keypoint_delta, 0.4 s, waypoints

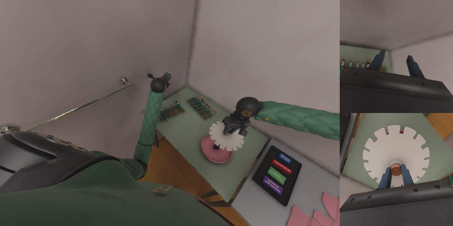R 330 564 330, 0 100 1, -100 0 -4, 27. L -27 462 707, 18 37 91, 66 -73 17, 60. Base. Camera 1565, 0 77 64, 100 0 0

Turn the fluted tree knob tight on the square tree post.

R499501499482501467520501535 L500500500 B500500500
